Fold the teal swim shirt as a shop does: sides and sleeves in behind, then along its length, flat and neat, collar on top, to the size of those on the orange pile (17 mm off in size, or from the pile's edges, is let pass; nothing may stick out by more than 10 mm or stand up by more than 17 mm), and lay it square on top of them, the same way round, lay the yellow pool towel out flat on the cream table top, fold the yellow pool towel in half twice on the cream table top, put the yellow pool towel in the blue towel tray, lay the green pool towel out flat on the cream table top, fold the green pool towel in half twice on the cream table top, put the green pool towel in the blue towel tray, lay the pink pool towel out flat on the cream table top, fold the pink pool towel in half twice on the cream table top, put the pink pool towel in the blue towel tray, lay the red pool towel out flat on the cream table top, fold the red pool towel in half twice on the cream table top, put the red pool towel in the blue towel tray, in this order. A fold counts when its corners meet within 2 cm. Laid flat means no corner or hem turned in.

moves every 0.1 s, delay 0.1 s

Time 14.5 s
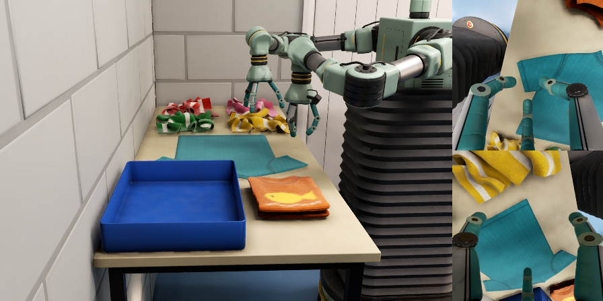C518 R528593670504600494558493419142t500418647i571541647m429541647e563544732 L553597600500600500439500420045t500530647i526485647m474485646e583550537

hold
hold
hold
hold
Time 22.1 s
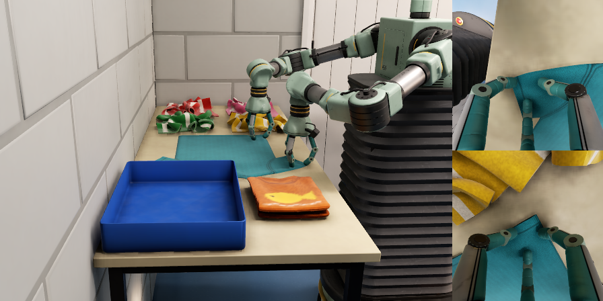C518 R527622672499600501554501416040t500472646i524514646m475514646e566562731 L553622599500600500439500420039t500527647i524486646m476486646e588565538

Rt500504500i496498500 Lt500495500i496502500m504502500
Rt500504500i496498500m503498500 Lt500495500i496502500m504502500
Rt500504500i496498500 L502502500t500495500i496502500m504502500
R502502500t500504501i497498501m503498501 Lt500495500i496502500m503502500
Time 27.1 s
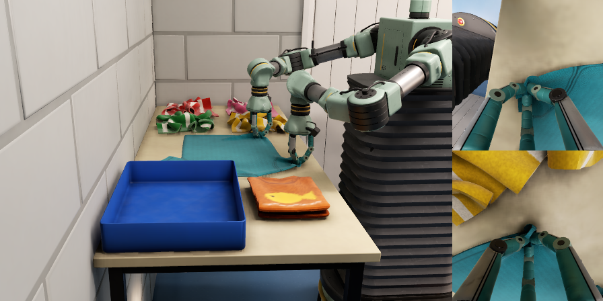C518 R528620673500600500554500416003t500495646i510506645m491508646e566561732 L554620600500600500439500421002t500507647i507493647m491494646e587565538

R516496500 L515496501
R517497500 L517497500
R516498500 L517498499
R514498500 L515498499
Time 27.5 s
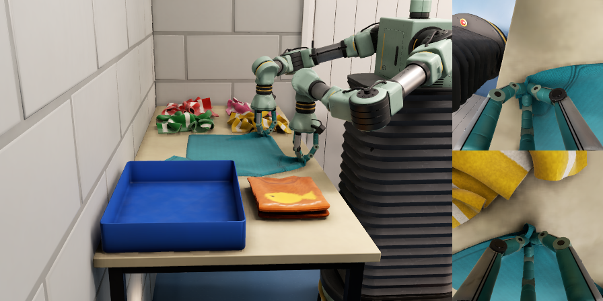C518 R532619673500600500554500416003t500495646i510506645m491508646e567561734 L558619600500600500439500421002t500507647i507493647m491494646e588564537

R510499500 L511499499
R506499500
R503499500
hold
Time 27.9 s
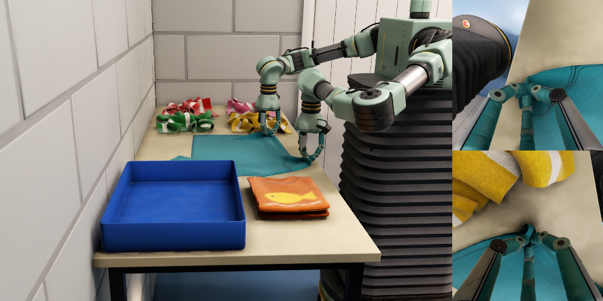C518 R536619672500600500554500416003t500495646i510506645m491508646e568562735 L562619600500600500439500420002t500507647i507493647m491494646e590565536

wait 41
R504498500 L504498500
R508498500 L507498500
R512498500 L512498499
R515498500 L515498499
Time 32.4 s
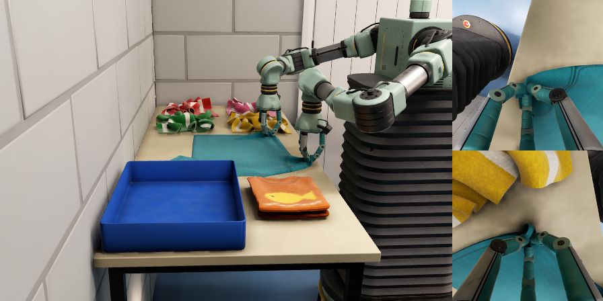C518 R537619672500600500554500416003t500495646i509506645m491508646e568562735 L563619600500600500439500420002t500507647i507494647m491494646e590565535

R518498499 L518498499
R520498499 L519497499
R521498499 L520498499501499500500
R521497499 L521498499
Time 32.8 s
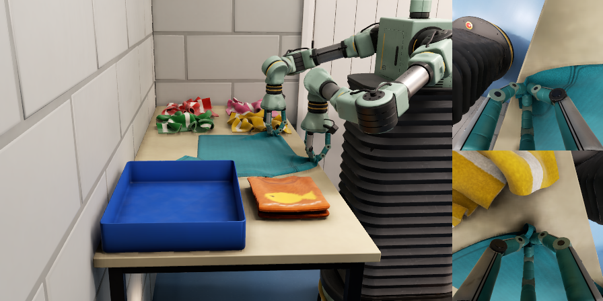C518 R542619672500600500554500416003t500495646i509506645m491508646e569562737 L568619599500600500439500420002t500507647i507493647m491494646e591565534

R520497499 L520498499
R519497499 L519497499
R516498499 L516497500
R513498500 L513498500
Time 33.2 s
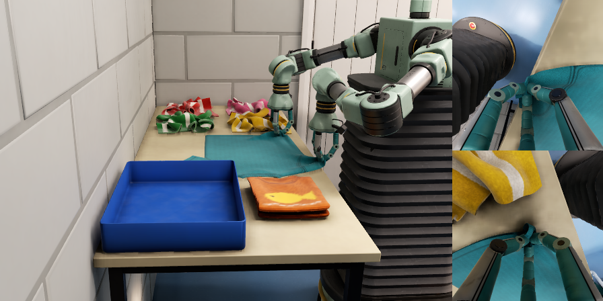C518 R548618671500600500554500416003t500495646i509506645m491508646e570563738 L574618599500600501440501420002t500507647i507493647m491494646e594566532

L509499500
R505499500
hold
hold
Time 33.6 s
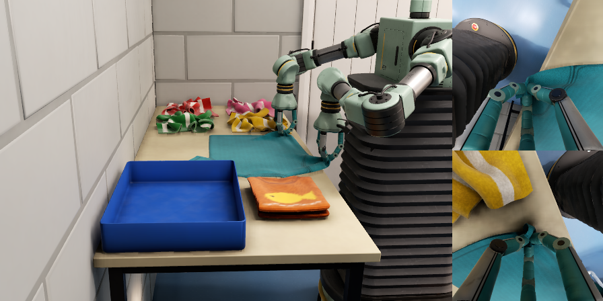C518 R551618671500600500554500416003t500495646i509506645m491508646e570564739 L577618599500600501440501420002t500507647i507493647m491494646e595566531

hold
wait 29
R501498501 L500496501
R501498501500500499500 L500493501
R500497501500500498500 L499490501
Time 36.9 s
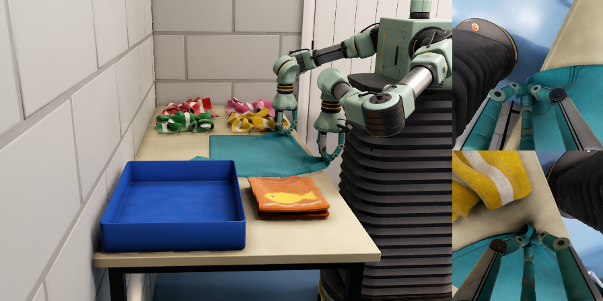C518 R551618671500600500554500416003t500495646i509506645m491508646e570564738 L577618599500600501440501420002t500507647i507493647m491494646e595566531

L499489500500499500500
R500497501500501497500 L497488500
R500497501500501497500 L496486500500498499500
R499497501500501496500 L494485500
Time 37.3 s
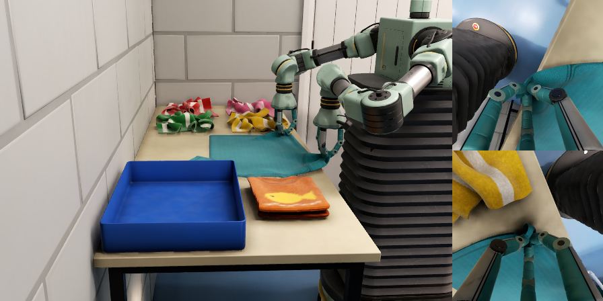C518 R551618671503600500554499416003t500495646i509506645m491508646e570563738 L576615599500600501441501419002t500507647i507493647m491494646e594565531

R499497501500500496500 L493484501500498498500
R499497501500500495500 L491484501500498498500
R499497502500500495500 L489484501500498498500
R498497502501500494500 L489485500500498498500
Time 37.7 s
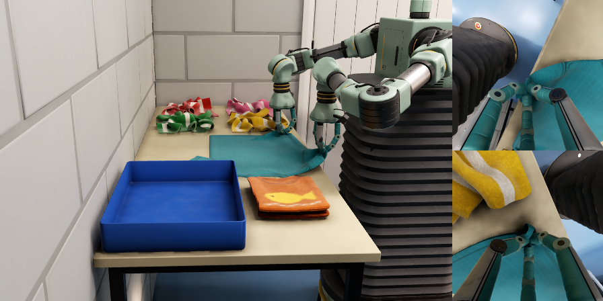C518 R550617672508600500553496416003t500495646i509506645m491508646e569563738 L574610599502600501443502418002t500507647i507493647m491494646e592562532

R498497501501500493500 L487485500500498497500
R498497501501500493500 L486485500500497497500
R498497501501500493500 L484486500500497496500
R497497501501500493500 L483487500500497496500
